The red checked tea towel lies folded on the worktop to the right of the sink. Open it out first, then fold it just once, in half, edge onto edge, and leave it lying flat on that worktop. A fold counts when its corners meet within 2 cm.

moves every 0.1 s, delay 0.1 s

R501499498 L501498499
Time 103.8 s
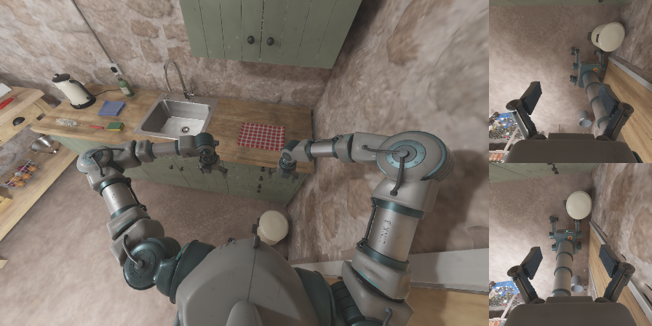C557 R542674340500600500598500479096e582566294 L463667342500600500598500479096e389608317 E513557

B500503500
B499512500
L499499498 B498524500
B498536500
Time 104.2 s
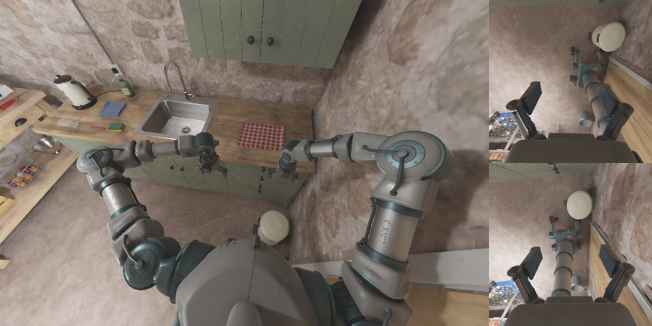C557 R541674340499600500598501479096e580566294 L462667342499600500598501478096e386608317 E513557

B497546499
B496554499
R491498501 B496560500
B496563500
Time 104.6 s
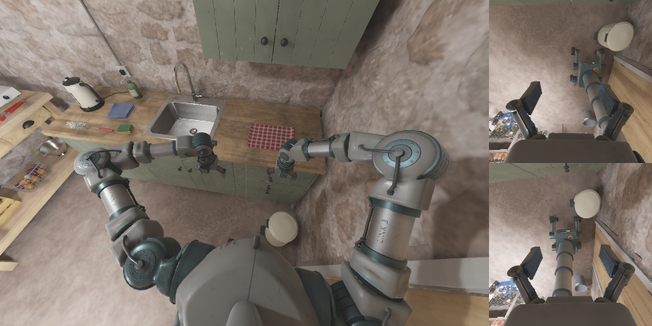C557 R539674340500600500598500479096e580566294 L459667343499600500598501479096e386608315 E513557

B496563500
L503498499 B496561500
B496557500
B496552499
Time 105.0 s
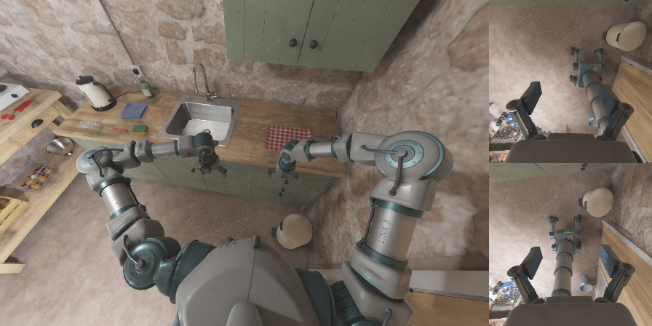C557 R543674340501600499598499479096e586566293 L464667342500600499598500479096e393608315 E513557

B497546500
B498537500
B498526500
B499514500
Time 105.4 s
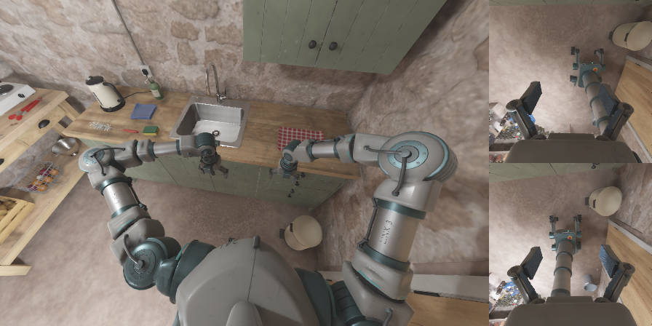C557 R545674339501600500598499479096e588566292 L466667342500600499598500478096e395608316 E513557

B502504500
B508500500
B518500500
B528501500
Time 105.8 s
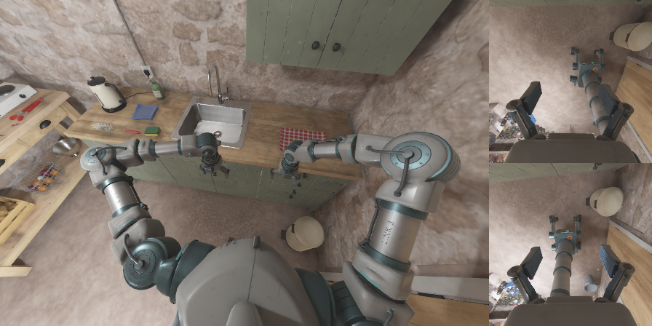C557 R546673340500600500598500479096e587566293 L466667342500600500598500478096e393607318 E513557

B538501499
B546502499
B553502499
B559501499
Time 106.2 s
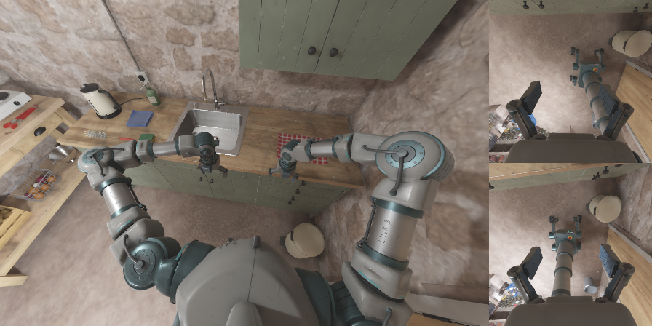C557 R542674341500600500598500479096e581566292 L463667343499600500598501478096e388608315 E513557

B563500499
B566500499
B567500499
B567500499
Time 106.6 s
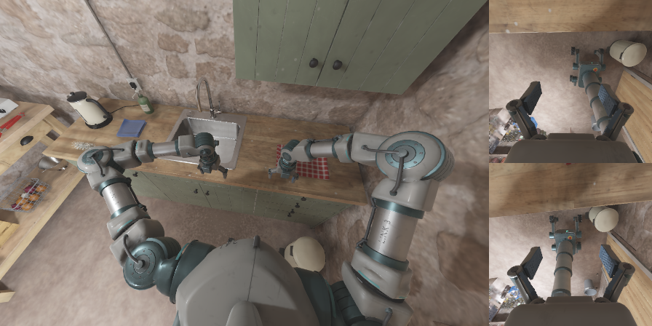C557 R543674340500600500598500479096e582566290 L464667342500600500598500479096e389608313 E513557

B564500499
B560501499
B555501499
B550501500
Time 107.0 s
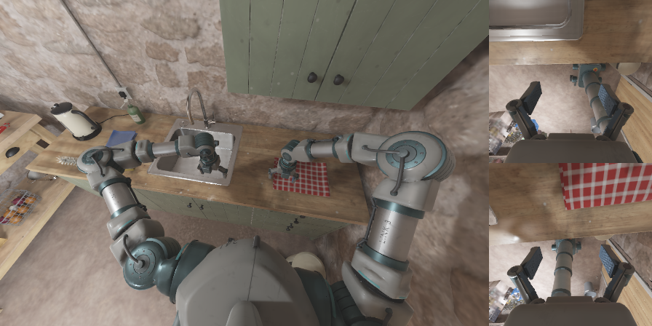C557 R542674339500600499598500479096e581566290 L463667342499600499598500478096e388608312 E513557

B541501500
B532501499
B523500499
B513500500
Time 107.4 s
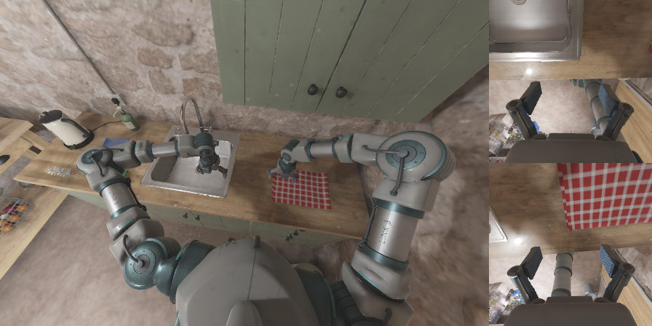C557 R542674339500600499598500479096e582565291 L463667341500600499598500479096e388608313 E513557

hold
hold
hold
hold
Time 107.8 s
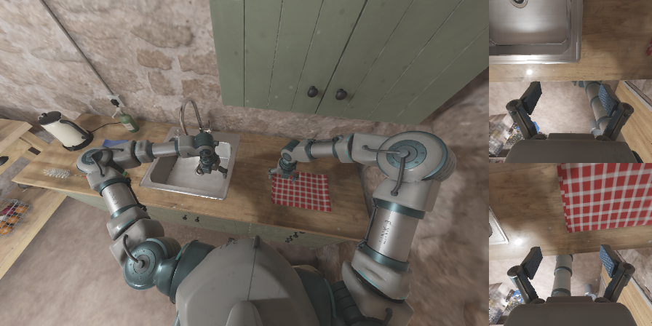C557 R543674339500600500598500479096e582565293 L463667342500600500598500478096e389608317 E513557

hold
hold
R501502498e509512503 L501501499e500509501
R501507497e522526504 L501507497e500523501
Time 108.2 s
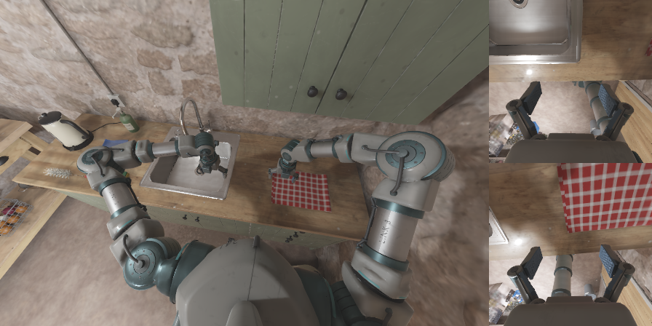C557 R542674340500600500598500479096e582566293 L463667342500600499598500478096e389608316 E513557

R501515498e527540505 L501514497e500534502
R501521499e526547506 L501520499e501538502
R501526499e523551507 L501526500e501539501
R501523499e518545505 L501523499e501534501
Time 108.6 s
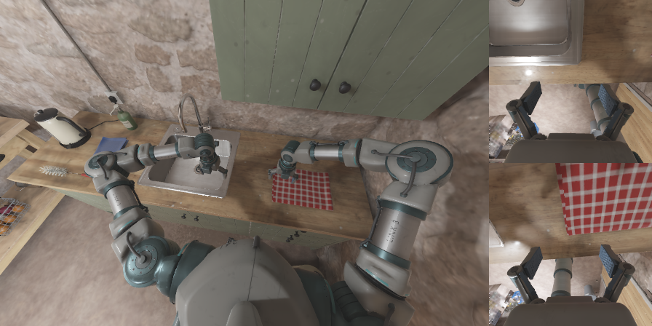C557 R542675339500600500598500479096e593573295 L463668342499600499598500478096e388614317 E513557

R501519499e513539503 L501518498e501530501
R500519498e511539503 L501518498e502530501
R500520498e511540503 L501519498e502530501
R501518499e510537503 L501518499e502528501
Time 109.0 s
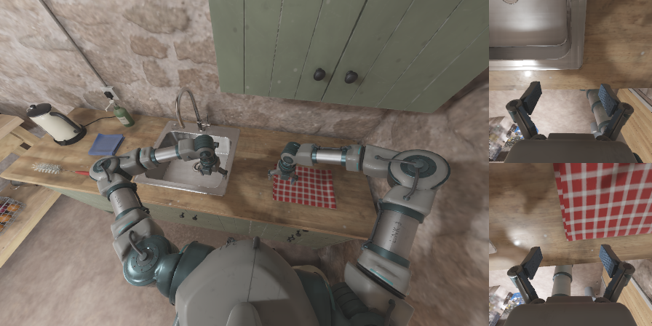C557 R542676339500600500598500479096e600582296 L463669341499600499598501478096e388619316 E513557

R501516499e508533502 L501516499e501525501
R501517498e508536502 L501516499e501526501
R500518498e509541503 L501518498e502529502
R500517499e509543503 L501516499e502529502
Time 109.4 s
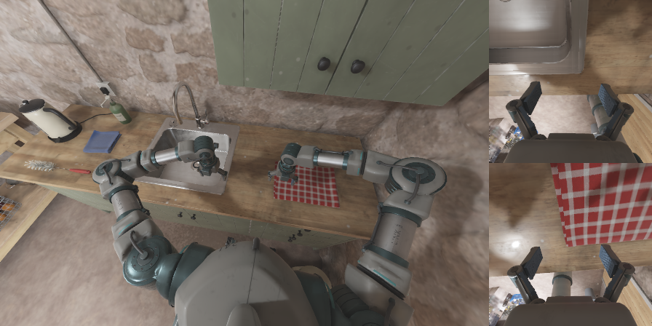C557 R542676338500600500598500479096e604589295 L463669340499600500598500478096e388622315 E513557

R501513499e509543502 L501512499e502528502
R501506498e508537501 L501506499e502522502
Re505522501 Le503511502
L500498498500500500500
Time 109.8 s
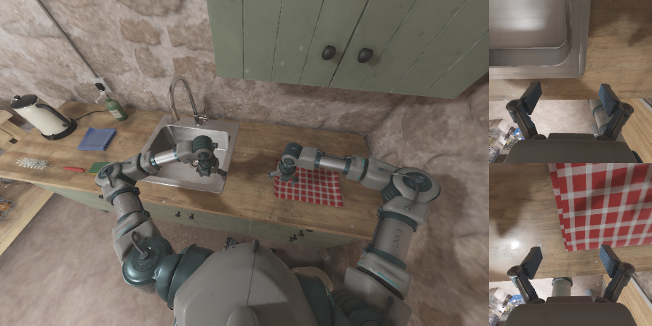C557 R541673336500600500598500479096e608600293 L462667338499600500598501478096e389626314 E513557

hold
hold
hold
E490498
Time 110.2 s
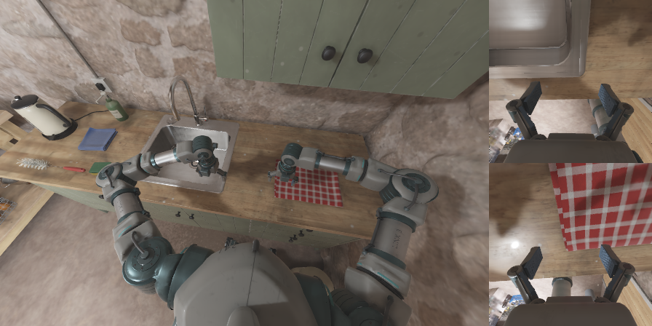C557 R541674336500600500598500479096e609602294 L462667338500600500598500478096e389627314 E513557

R501499499 E464494
E431489
E404485
E395484
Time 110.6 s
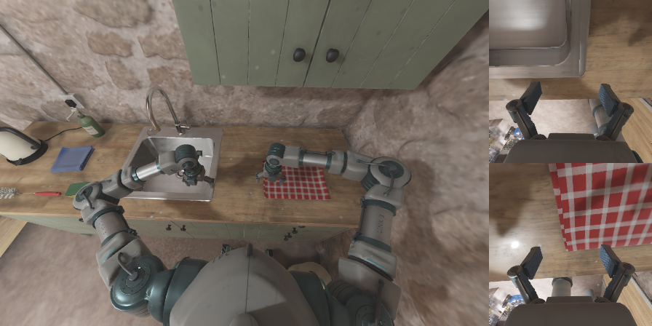C555 R522674341500600500600500497096e596602312 L444667329500600499600500496096e376628292 E503555

E407486
E438490
hold
hold
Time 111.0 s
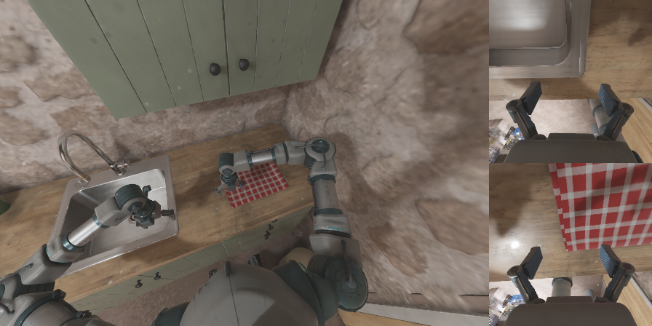C552 R481675341500600500594500533096e560603340 L412669301500600499595500533096e362629242 E481552

hold
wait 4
R501499500
R498499503502499502500
R492500508504499505500
